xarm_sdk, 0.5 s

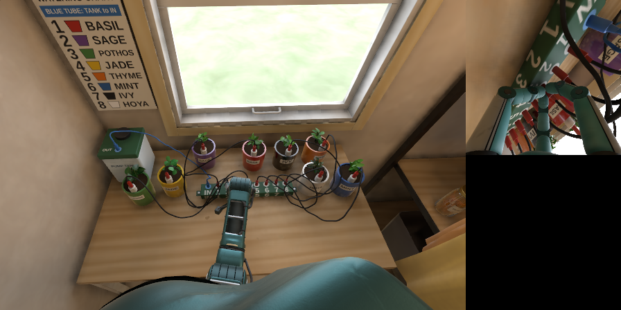R 432 -366 47, 60 -46 -65, 54 -37 76, 4, tips 0 -5 145, 11 7 150, -10 6 151. Base. Head -40 52. Camera 86 -48 842, 48 -40 -78, -65 -76 0
arm.set_servo_cartesian([432.4, -365.9, 46.8, 130.8, 1.5, 53.4])
arm.set_gripper_position(21)
arm.move_thumb(0.0, -5.4, 145.3)
arm.move_index(11.3, 6.5, 150.3)
arm.move_middle(-10.4, 6.0, 150.6)
base.move(0.0, 0.0, 0.0)
head.move(-40.2, 51.6)

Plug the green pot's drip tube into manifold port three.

arm.set_servo_cartesian([425.9, -360.5, 49.6, 131.5, 1.4, 53.5])
arm.set_gripper_position(71)
arm.move_thumb(0.0, -10.9, 145.8)
arm.move_index(14.0, 7.9, 149.8)
arm.move_middle(-13.5, 7.7, 149.7)
head.move(-40.1, 51.6)
